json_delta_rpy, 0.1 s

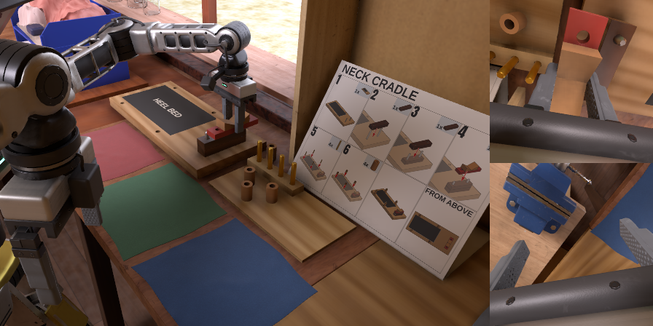R 302 -159 1155, 0 0 -100, 0 100 0, 110. L 427 423 1009, 0 0 -100, -68 73 0, 33. Base. Camera 520 -501 1517, -6 83 -56, 100 8 1

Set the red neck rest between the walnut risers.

{"left": {"position": {"x": -6.3, "y": 8.8, "z": -0.2}, "grip": 0.00}}
